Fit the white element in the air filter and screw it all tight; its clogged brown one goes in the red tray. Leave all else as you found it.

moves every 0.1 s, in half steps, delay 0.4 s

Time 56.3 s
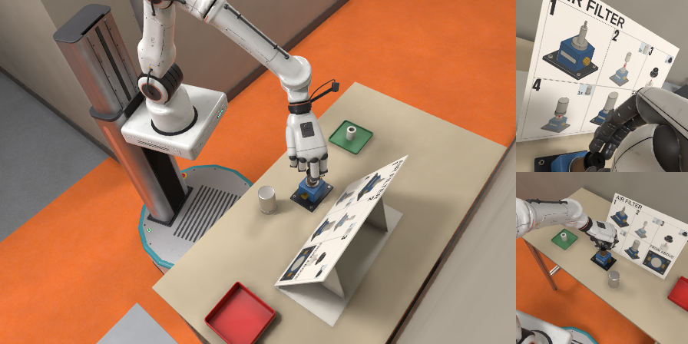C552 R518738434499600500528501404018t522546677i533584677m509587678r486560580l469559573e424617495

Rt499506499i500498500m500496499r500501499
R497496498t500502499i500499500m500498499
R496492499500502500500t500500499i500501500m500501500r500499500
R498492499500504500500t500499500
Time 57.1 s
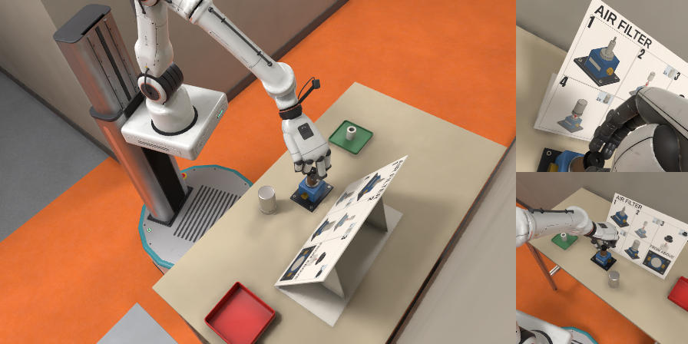C552 R518738434500600500551500414020t522545676i534586678m509588679r486560579l469559572e419616496

R502500501499598502500i500502500r500496504
R500500500499600502500t499500500i500502500m500500499r500498508l501497507
R499502502498602503500l501499504
R501502503499606504500r500500505l502497505
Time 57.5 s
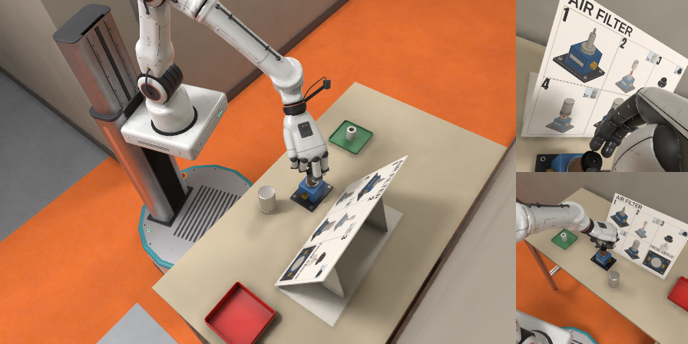C552 R518737433501600501524500403026t522542677i534588678m509591679r486560580l469559572e424617495

R501504503501606503500r500500503l501498504
R500504500502608501500r500500503l501498504
R498504499502610501500r500500503
R498502499502610501500r500500503l500501502
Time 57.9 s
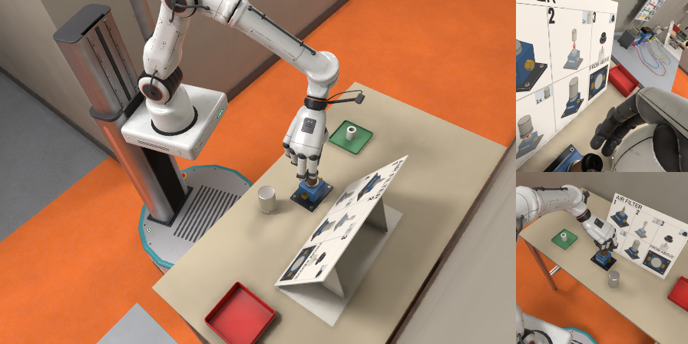C552 R518736433501600499450500413028t522541677i533591677m509592678r486557587l469557578e442625492

R497502501503610499500r500500503
R497502501503608499500l500501501
R498502499503606499500
R498500499503604499500
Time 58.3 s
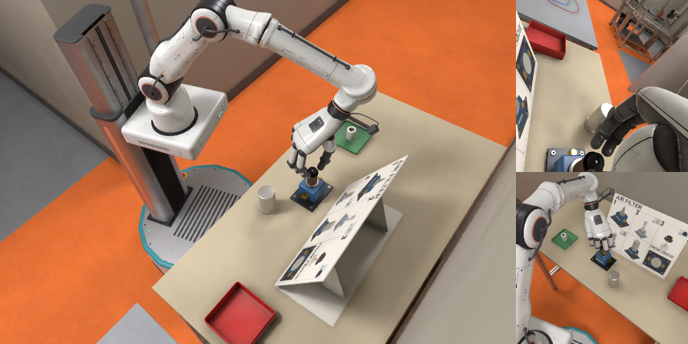C552 R518737433500600498401500486029t521541677i533591677m509592678r486557592l470554583e460643479

R496500499502600497500
R496498499501590496500t500502500i500500501m500499500
R497498501502562497500t500507500i500495501m500493500
R499498502502528497500t500504500i500493500
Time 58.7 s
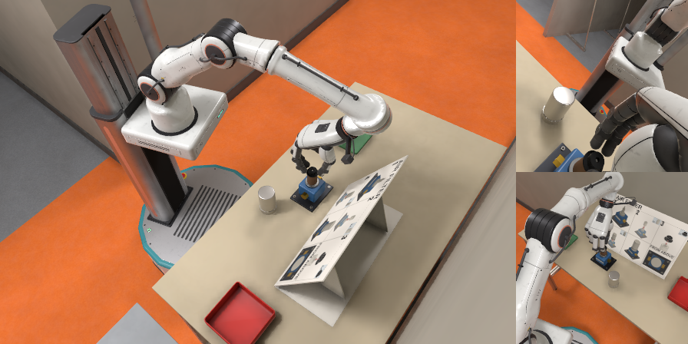C552 R518737433499600499416500554029t521541677i534591677m509592678r486557594l470555584e462650470

R499500502502504497500t500504499i500498499m500498499r500500499l500500499
R497500501501490496500t501506498i500500499m499498498r500500496l501501497
R498498499499462497500l501501496
R499498502501428498500t500503499r500500496l501501496
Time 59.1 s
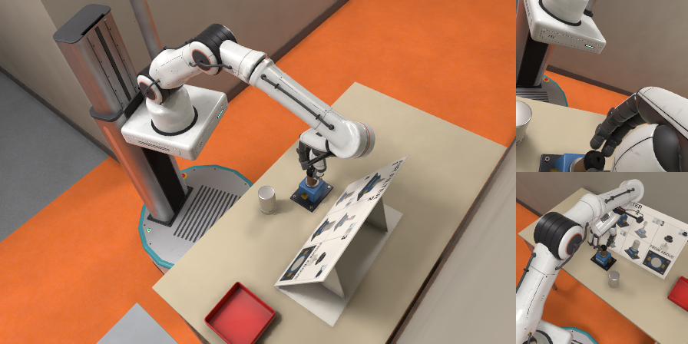C552 R518738433498600500467500595022t521545677i534588679m509589678r486557594l470555584e455647463

R501500503500410500500r500500496l500500497
R499498502499402502500t500504499r500500496l500501497
R499498502499396502500t500506499i499498500m500496499r500501496l500501497
R499498502498392503500t500507499r500501496l500501497
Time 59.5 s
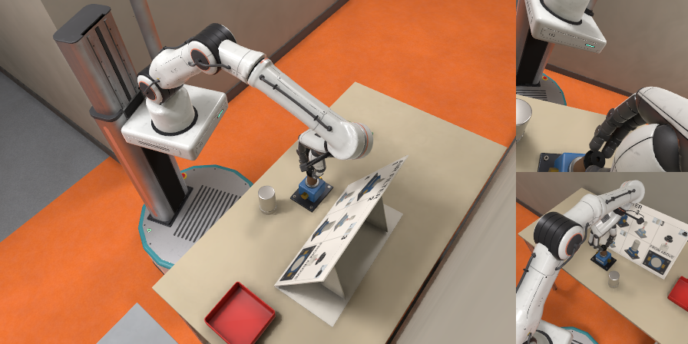C552 R518738433501600500456500590020t522547676i534587677m508590678r486557591l470556581e456648464

R497498501496390502500t500507498i500497499m500495498r499501496l500501497
R497498501497388501500t500508498r499501497l500501497
R497498501499390502500t501509497m500494498r499501497l500501497
R497498501499390502500r500502498
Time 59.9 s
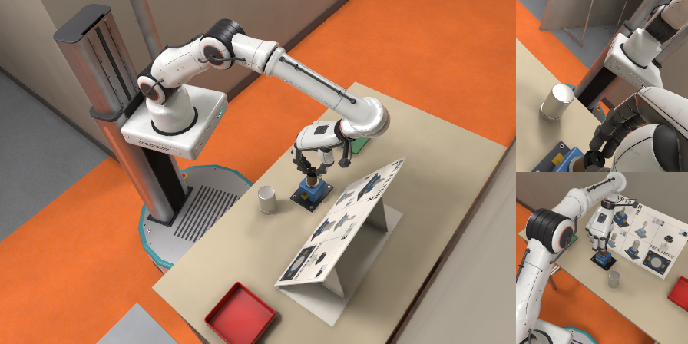C552 R518738433502600501408501539019t522547676i533587678m508590678r486557586l470557577e462648471

R496496499497388501500
R496496499498394499500r500502499
R497498498498396499500
R497498498499398497500
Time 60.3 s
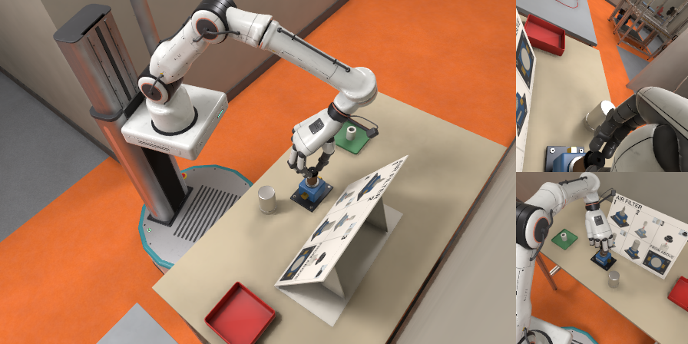C552 R518738433501600501409501458019t522547676i534586677m508589677r486558581l469559573e456636484

R496498499499402497500
R496498499499406497500
R496498499501408496500
R497496498501432496500
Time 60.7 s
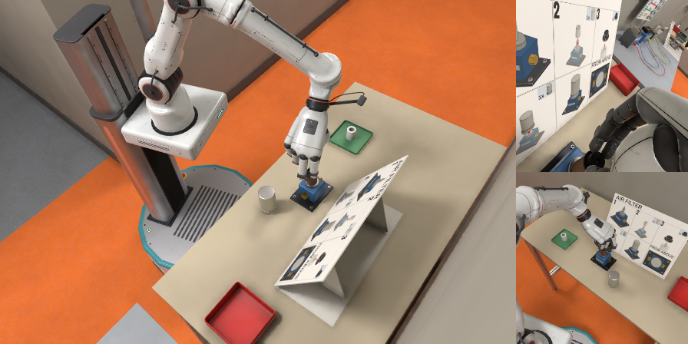C552 R518738434499600501469500405018t522547676i534585677m508588678r486560580l469559572e438623493

R497492498501470496500
R498492499
Rr499501499
Rt500506499m501499500
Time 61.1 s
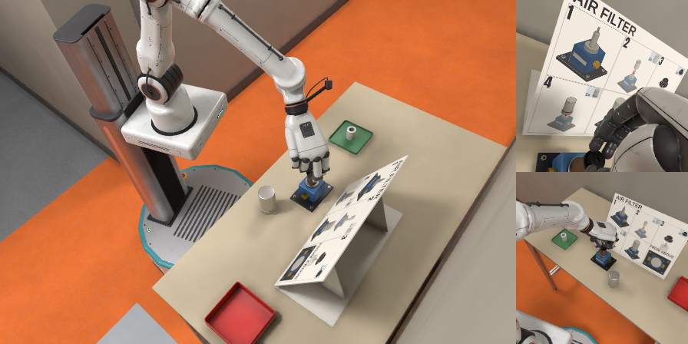C552 R518737434498600500541501409018t522547676i534586677m508589678r486560580l469559572e422617496

R499496497500502500500t500505499i499498500
hold
Rt500506498
R498488499t500508498i500497499m499498499
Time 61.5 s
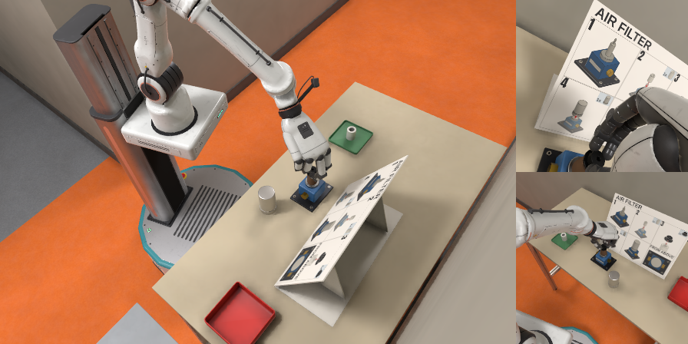C552 R518737434500600500553500415016t522548676i534587677m508586677r486560580l469559572e418616496

R498474499500502500500t500509498m499497499
R501462510500506500500i499497499
R504458527500510500500t501505499m500498499
R511468553500514500500i499497499
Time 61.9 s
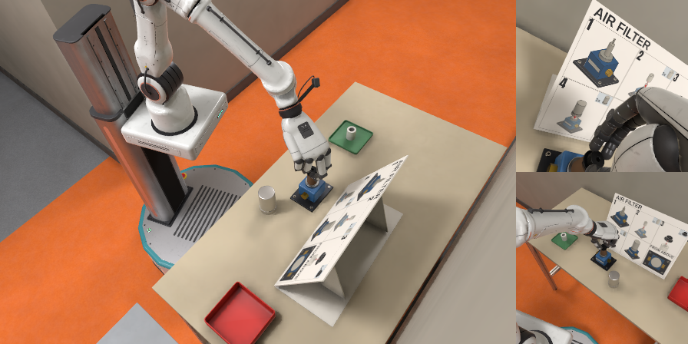C552 R518736434500600500552500415017t522548676i533587678m509587677r485561579l469559572e418616496

R516484580500518500500t501506498i500496499m500497499
R520498597499520502500t501507498
R523500604499520502500t501508498m500496499
R524506602502520501500
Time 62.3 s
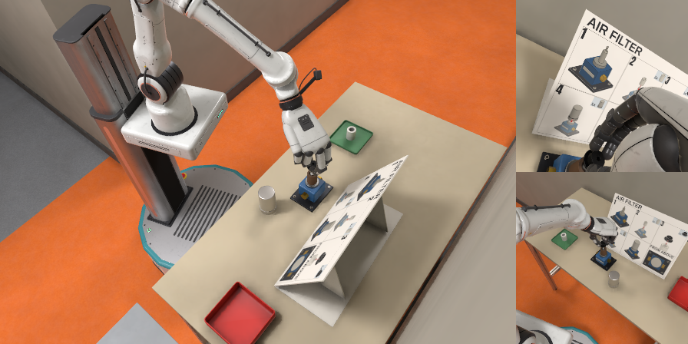C552 R518730436500600500548500412016t522549676i533587678m508587678r485561579l469559572e415615498

R522518601503520502500i499495499
R518542586502520501500
R512572561502520501500
R506594535502520501500
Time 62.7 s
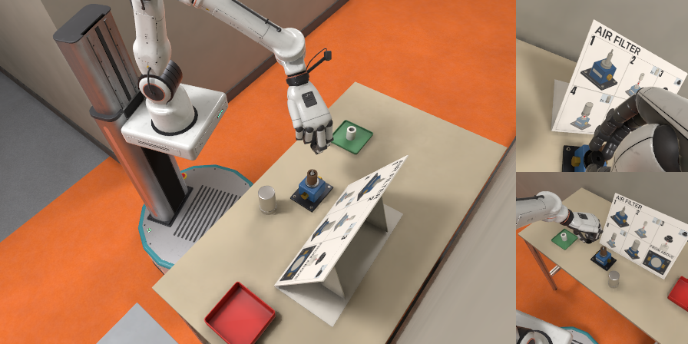C552 R523727458501600499533498406016t522549676i534587678m508587678r485561579l469559572e418615503

R501602513502520501500
R496596502503518499500
R496582499503516499500
R497566498501510498500
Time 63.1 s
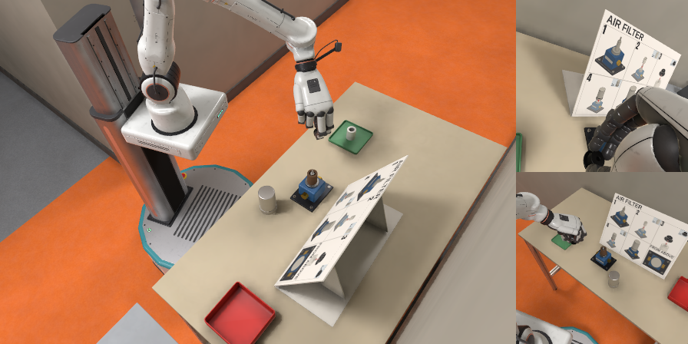C552 R527736473500600499520499402016t522549676i534587678m508587678r485561579l469559572e428618505

R498550499
R496534499
R496524499500500500500
R496514499t501507499i499496499m500497499
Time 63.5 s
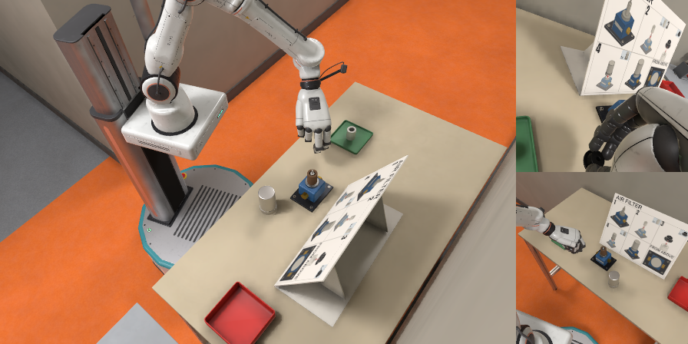C552 R527757475499600500506500400016t522549676i534587678m508587678r485561579l469559572e443625506

Rt501505499i499497499m500498499
Rt501507498
Rt501508498
R498500499i499496499
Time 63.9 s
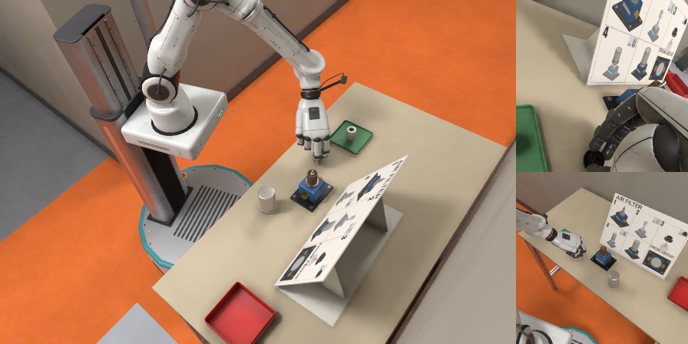C552 R527766475500600500504500400016t522549676i534587678m508587678r485561579l469559572e449628506

Rt500504499i500498500m500499500
Rt500499500i501500500m500499500
R498500499500502500500t500499500i500501500m500501500
Rt500498500i500502500m500502500
R497484501t500498500i499503500m500503500
R497460501t500497500i500504500m500505501
